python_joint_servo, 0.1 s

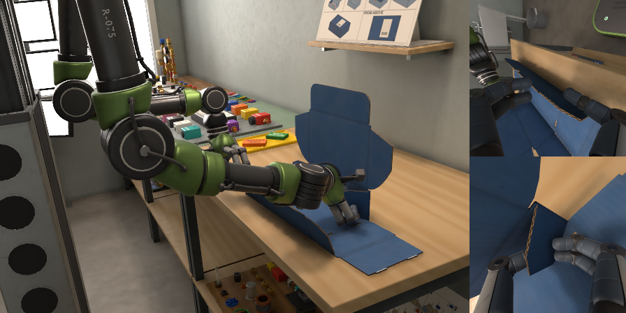R joints -5 -3 73 93 -37 49, 568 -93 823, 63 20 -75, -35 -79 -50, 1, tips 0 -3 131, 12 14 121, -12 16 127. L joints 1 -17 104 12 -86 -84, 362 92 868, 11 -78 -61, -8 61 -79, 44, tips 0 31 130, 12 -30 130, -12 -30 130. Torso joints 742. Base. Camera 42 -903 1301, 28 90 -33, 94 -32 -9
right.servo_j([-0.087, -0.059, 1.277, 1.619, -0.639, 0.854])
right.gripper.move(0.001)
right.move_thumb(0.000, -0.003, 0.131)
right.move_index(0.012, 0.014, 0.121)
right.move_middle(-0.012, 0.016, 0.127)
left.servo_j([0.015, -0.302, 1.822, 0.212, -1.495, -1.464])
left.gripper.move(0.044)
left.move_thumb(0.000, 0.031, 0.130)
left.move_index(0.012, -0.030, 0.130)
left.move_middle(-0.012, -0.030, 0.130)
torso.move(0.742)
base.move(0.000, 0.000, 0.000)

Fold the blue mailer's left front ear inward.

right.servo_j([-0.088, -0.046, 1.235, 1.651, -0.651, 0.820])
right.gripper.move(0.000)
right.move_thumb(0.000, 0.012, 0.119)
right.move_index(0.012, 0.012, 0.127)
right.move_middle(-0.012, 0.010, 0.126)
left.servo_j([0.004, -0.295, 1.791, 0.210, -1.470, -1.458])
left.move_index(0.012, -0.031, 0.131)
